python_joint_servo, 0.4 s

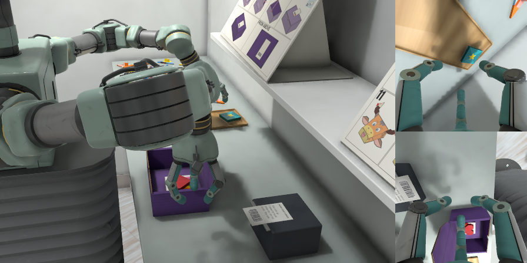R joints 123 48 -120 127 -101 88 87, 386 -220 879, 0 0 -100, -76 65 0, 44, tips 0 -30 147, 26 15 147, -26 15 147. L joints 83 60 -79 109 -140 90 92, 572 331 856, 49 -1 -87, 32 94 16, 79, tips 0 47 147, 41 -24 146, -41 -24 147. Torso joints 230. Base. Camera 225 -938 1386, 20 87 -44, 97 -22 1
right.servo_j([2.143, 0.829, -2.088, 2.224, -1.758, 1.530, 1.514])
right.gripper.move(0.044)
right.move_thumb(0.000, -0.030, 0.147)
right.move_index(0.026, 0.015, 0.147)
right.move_middle(-0.026, 0.015, 0.147)
left.servo_j([1.456, 1.052, -1.383, 1.896, -2.436, 1.573, 1.607])
left.gripper.move(0.079)
left.move_thumb(0.000, 0.047, 0.147)
left.move_index(0.041, -0.024, 0.146)
left.move_middle(-0.041, -0.024, 0.147)
torso.move(0.230)
base.move(0.000, 0.000, 0.000)

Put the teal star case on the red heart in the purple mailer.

left.servo_j([1.391, 1.051, -1.339, 1.783, -2.465, 1.425, 1.622])
left.gripper.move(0.080)
left.move_thumb(0.000, 0.047, 0.146)
left.move_index(0.041, -0.024, 0.147)
